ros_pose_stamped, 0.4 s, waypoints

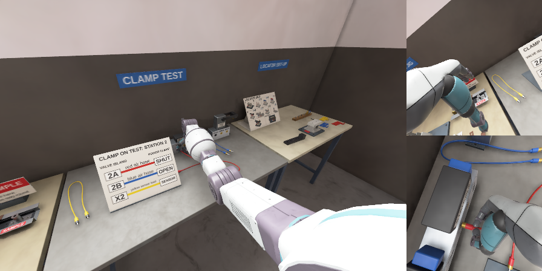R 918 -316 41, 31 64 -70, -5 -73 -69, 0, tips 21 46 133, 28 67 135, 9 54 81. L 647 395 342, 15 0 -99, -99 0 -15, 119, tips 21 14 152, 30 -130 154, 6 -130 154. Base. Head -30 32. Camera 115 -45 702, 73 -42 -53, -50 -86 0
right_pose: {position: {x: 0.9177, y: -0.3158, z: 0.0410}, orientation: {x: -0.919, y: 0.079, z: -0.136, w: 0.362}}
right_gripper: {position: 0.0000}
right_thumb: {thumb_x: 0.0214, thumb_y: 0.0459, thumb_z: 0.1328}
right_index: {index_x: 0.0276, index_y: 0.0665, index_z: 0.1355}
right_middle: {middle_x: 0.0087, middle_y: 0.0544, middle_z: 0.0810}
left_pose: {position: {x: 0.6473, y: 0.3946, z: 0.3422}, orientation: {x: -0.706, y: 0.704, z: -0.054, w: 0.053}}
left_gripper: {position: 0.1190}
left_thumb: {thumb_x: 0.0214, thumb_y: 0.0136, thumb_z: 0.1519}
left_index: {index_x: 0.0299, index_y: -0.1296, index_z: 0.1536}
left_middle: {middle_x: 0.0058, middle_y: -0.1301, middle_z: 0.1545}
base: {forward: 0.0000, left: 0.0000, turn_left: 0.000}
head: {pan: -0.526, tilt: 0.566}

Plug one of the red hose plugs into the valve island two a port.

right_pose: {position: {x: 0.9266, y: -0.3151, z: 0.0416}, orientation: {x: -0.919, y: 0.077, z: -0.135, w: 0.361}}
right_thumb: {thumb_x: 0.0265, thumb_y: 0.0647, thumb_z: 0.1230}
right_index: {index_x: 0.0315, index_y: 0.0485, index_z: 0.1236}
right_middle: {middle_x: 0.0087, middle_y: 0.0554, middle_z: 0.0793}
left_pose: {position: {x: 0.6490, y: 0.3943, z: 0.3405}, orientation: {x: -0.706, y: 0.704, z: -0.052, w: 0.050}}
left_thumb: {thumb_x: 0.0214, thumb_y: 0.0135, thumb_z: 0.1519}
base: {forward: 0.0003, left: 0.0000, turn_left: 0.000}
